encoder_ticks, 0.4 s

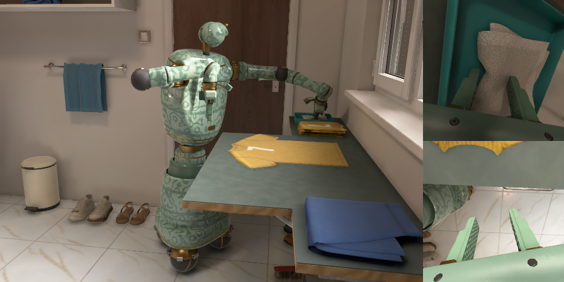R joints 109 73 -85 132 140 -120 55, 387 -302 951, -1 0 -100, 71 -70 -1, 44. L joints 100 56 -103 65 121 -127 -94, 500 550 836, -39 39 -84, -42 74 53, 40. Torso joints 227. Base. Camera 1458 -1606 1289, -61 75 -26, 78 63 1
3293,2884,1082,3550,3642,684,2672,44,3182,2680,871,2784,3425,604,984,40,227,0,0,2048

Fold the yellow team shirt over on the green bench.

3293,2884,1082,3549,3642,684,2671,44,3205,2684,884,2790,3459,588,986,47,227,0,0,2048
